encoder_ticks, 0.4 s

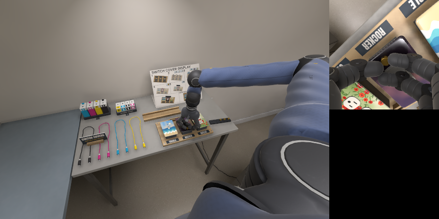R joints 79 76 -97 121 -76 -11 103, 543 -492 920, 0 0 -100, 86 51 0, 0, tips 0 -13 158, 15 15 160, -15 2 155. Torso joints 817. Base. Head -32 43. Camera 125 -54 1638, 62 -38 -69, -53 -85 0
2949,2911,948,3421,1178,1917,3217,0,0,-13,158,15,15,160,-15,2,155,817,0,0,2048,1685,2537

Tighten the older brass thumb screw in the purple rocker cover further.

2932,2919,968,3432,1176,1914,3728,1,0,0,148,15,1,152,-15,-1,153,817,0,0,2048,1685,2537
